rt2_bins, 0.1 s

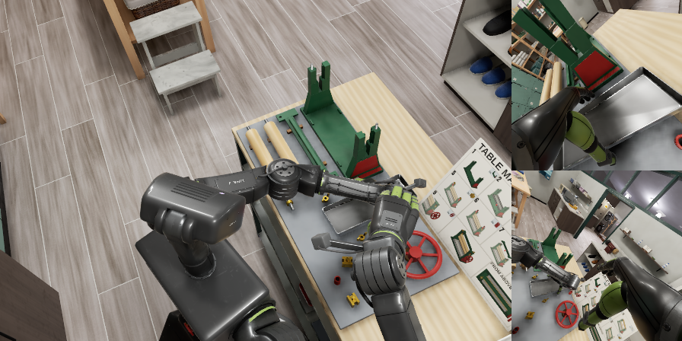R 349 -198 474, 29 17 -94, 81 47 34, 96, tips 15 -12 123, 21 106 124, 4 106 125, -13 107 122, -28 104 102. L 571 -4 41, 0 0 -100, -25 -97 0, 96, tips 15 18 120, 21 -112 121, 4 -113 122, -13 -113 118, -28 -109 99. Base. Camera -44 -434 1310, 28 50 -82, 78 -61 -11

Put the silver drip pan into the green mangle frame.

0 128 128 128 128 128 128 0 128 128 128 128 128 128 128 128 128 128 128 128 128 128 128 128 128 127 128 128 128 0 128 128 128 128 128 128 128 128 128 128 128 128 128 128 128 128 128 128
